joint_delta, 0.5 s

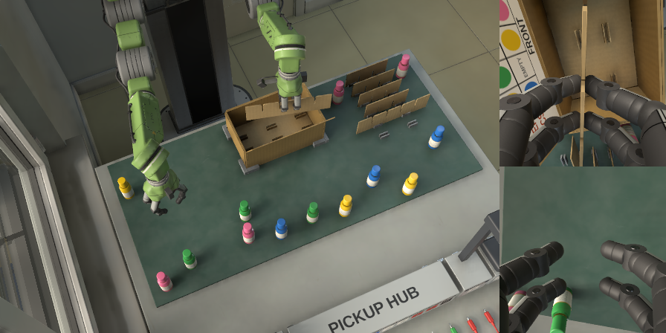R joints 11 14 45 41 136 126 20, 586 -292 156, 0 0 -100, -26 96 0, 31, tips 19 -23 146, 18 23 147, -18 23 146, -18 -24 147. L joints -8 -16 62 73 105 165 98, 462 141 210, 0 0 -100, -97 26 0, 0, tips 18 6 146, 18 -6 146, -18 -6 146, -18 6 146. Torso joints 816. Base. Camera 1333 -285 1647, -45 15 -88, 39 92 -4

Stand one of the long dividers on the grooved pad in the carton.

R500500498500501498501501t500500500i500500499m500500500r500500499 L481512465518523474543500t500478487i500531479m500531479r500469479 T501 B500500500
